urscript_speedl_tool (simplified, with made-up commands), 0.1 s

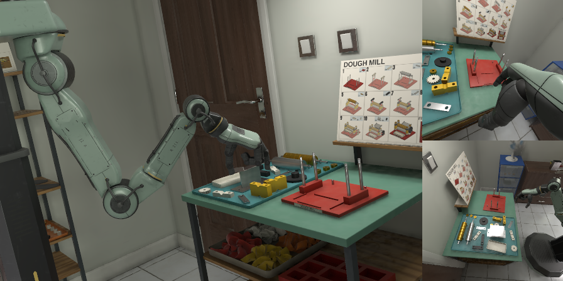R 58 376 1367, 2 97 26, 100 0 -7, 62, tips 20 1 148, 20 112 150, 8 53 90, -13 48 80. Base. Camera 1300, -3 20 98, 99 16 0

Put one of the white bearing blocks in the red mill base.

speedl(in_tool([0.160, -0.116, 0.114, -0.14, 0.14, 0.50]), a=5)
rq_move(118)
set_thumb([0.000, 0.000, 0.000])
set_index([0.000, 0.000, 0.000])
set_middle([0.000, 0.000, 0.000])
set_ring([0.000, 0.000, 0.000])
set_base([0.000, 0.000, 0.00])
